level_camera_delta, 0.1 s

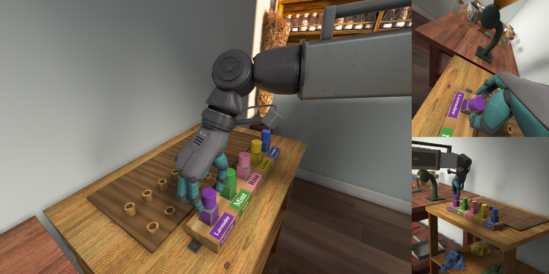R -1 271 277, 13 99 10, -77 16 -61, 41, tips 15 19 122, 24 76 123, 6 76 123, -8 32 78, -18 32 70. Camera 367, -1 46 89, 100 2 0

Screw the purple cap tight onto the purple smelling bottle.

R500500499499444500501t499500500i500499500r500500499l500500500
